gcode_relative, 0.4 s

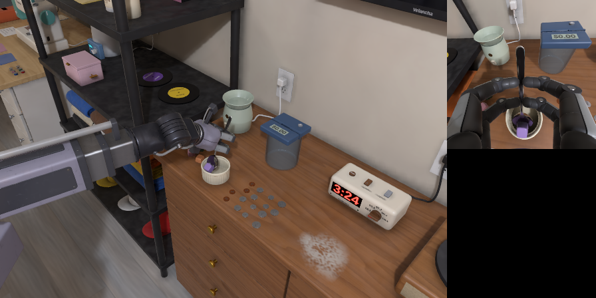R 516 -572 136, 69 -46 -56, -59 -80 -8, 4, tips 18 -10 130, 18 10 130, -18 8 130, -18 -9 130. Camera -356 -611 782, 78 3 -62, 4 -100 0

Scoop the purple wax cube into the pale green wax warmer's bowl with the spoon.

G91 G1 X3.3 Y-4.1 Z-22.6 A4.9 B4.7 C0.2 S0.0
